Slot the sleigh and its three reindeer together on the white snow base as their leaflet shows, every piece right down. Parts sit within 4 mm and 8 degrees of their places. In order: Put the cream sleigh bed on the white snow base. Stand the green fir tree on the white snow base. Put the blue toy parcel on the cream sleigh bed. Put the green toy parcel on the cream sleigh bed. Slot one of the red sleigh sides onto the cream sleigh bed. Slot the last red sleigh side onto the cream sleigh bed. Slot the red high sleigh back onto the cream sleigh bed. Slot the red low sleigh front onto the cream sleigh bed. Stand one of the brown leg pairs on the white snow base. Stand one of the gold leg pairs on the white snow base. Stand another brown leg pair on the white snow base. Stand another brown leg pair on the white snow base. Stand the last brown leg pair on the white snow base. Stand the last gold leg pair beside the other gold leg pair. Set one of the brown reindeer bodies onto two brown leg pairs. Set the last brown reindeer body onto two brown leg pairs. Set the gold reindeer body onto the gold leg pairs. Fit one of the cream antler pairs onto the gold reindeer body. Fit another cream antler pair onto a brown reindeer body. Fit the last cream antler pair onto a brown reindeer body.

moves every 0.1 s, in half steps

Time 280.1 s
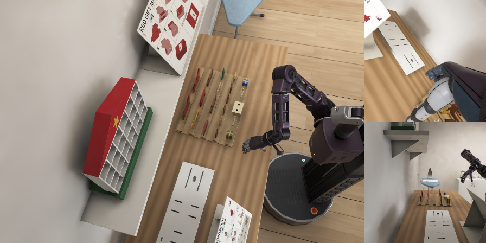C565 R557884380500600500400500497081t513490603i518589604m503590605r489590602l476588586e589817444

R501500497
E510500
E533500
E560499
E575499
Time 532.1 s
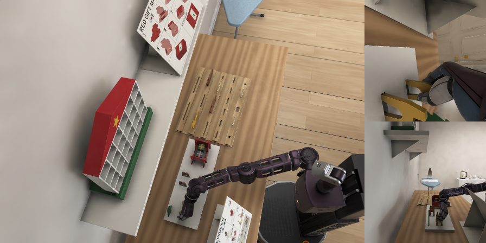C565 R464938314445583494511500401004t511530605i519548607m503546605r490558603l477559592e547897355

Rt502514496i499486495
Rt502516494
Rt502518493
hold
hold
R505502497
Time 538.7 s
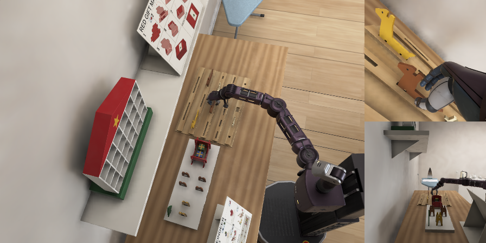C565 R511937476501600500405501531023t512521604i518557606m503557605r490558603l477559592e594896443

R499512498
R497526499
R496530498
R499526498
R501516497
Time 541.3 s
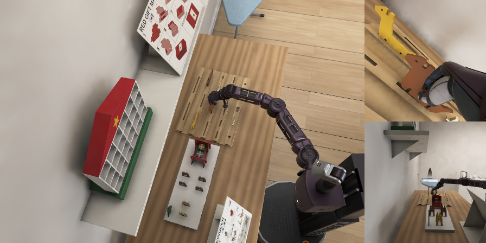C565 R511937477500600500405500531001t512532604i517546606m503546606r490558603l477559592e594895443

R498410487
R495400460
R490404429500498500500
R483424400
R479448384
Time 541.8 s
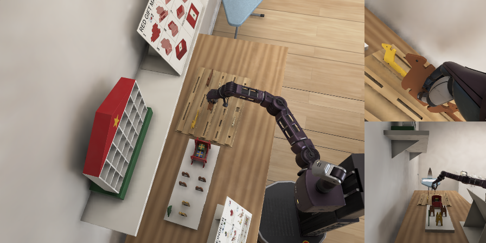C565 R508915464500600500405500530001t512532604i517546606m503546606r490558603l477559592e593889443

R478470372e491486494
R476482369
R478488368e474484486
R478488368499498498500e464468479
R478488368e465452473
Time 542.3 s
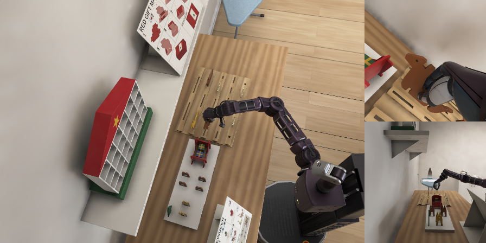C565 R502910431501600500405500530001t512532604i517546606m503546606r490558603l477559592e587884440

R478488368e462442465
R478488368e458434456
R478488368500498500500e453430445
R478488368e453436438
R479488369e449444428
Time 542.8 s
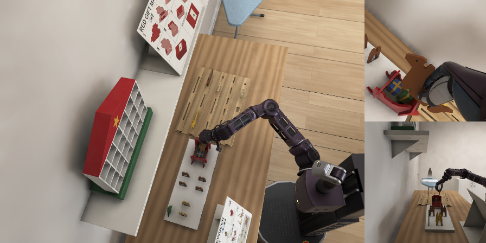C565 R496907398501600500404501529001t512532604i517546606m503546606r490558603l477559592e576868427

R478488368e447458422
R478490368e445468416
R479498369498498501500e450468408
R478508372e454474403
R482530389500498500500e457496416
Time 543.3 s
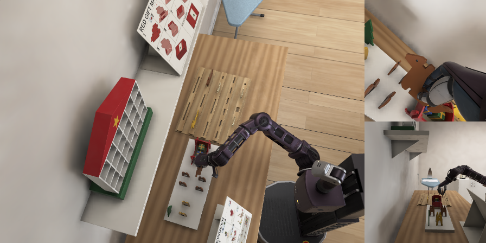C565 R490907365501600500404501528001t512532604i517546606m503546606r490558603l477559592e563859405

R486552408e459518433
R492560445e471524461
R498552475
R503532493
R503512498
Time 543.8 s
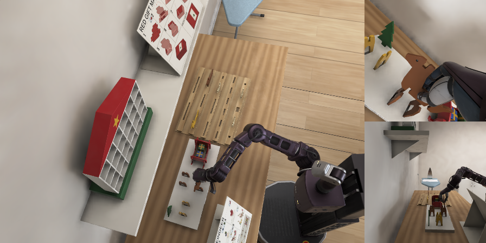C565 R488919352501600500404501528001t512532604i517546606m503546606r490558603l477559592e556863395

hold
hold
R505512497503498512500
R505524494506494523500
R505530494504494519500
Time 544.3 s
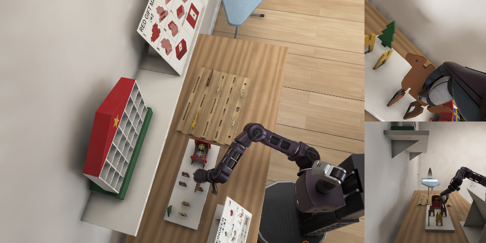C565 R488922352493600502404493526001t512532604i517546606m503546606r490558603l477559592e556863396

R505526497501498509500
R503518498
hold
hold
hold
